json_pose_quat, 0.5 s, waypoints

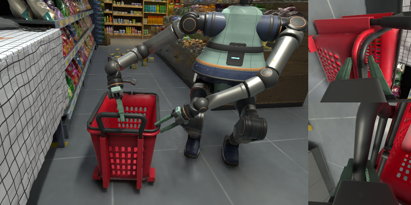R 428 -446 449, 41 37 -84, -84 -20 -50, 23. L 319 -302 372, 5 -78 -62, 15 -61 78, 34. Camera 1171 -154 895, -89 -19 -41, -23 97 5
{"right": {"position": [0.428, -0.446, 0.449], "rotation": [0.280, -0.774, 0.565, -0.058], "gripper": 0.023}, "left": {"position": [0.319, -0.302, 0.372], "rotation": [0.435, 0.897, 0.077, -0.010], "gripper": 0.034}}

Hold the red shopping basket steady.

{"right": {"position": [0.425, -0.450, 0.431], "rotation": [0.280, -0.773, 0.566, -0.058], "gripper": 0.000}, "left": {"position": [0.319, -0.300, 0.369], "rotation": [0.427, 0.901, 0.080, -0.006], "gripper": 0.000}}
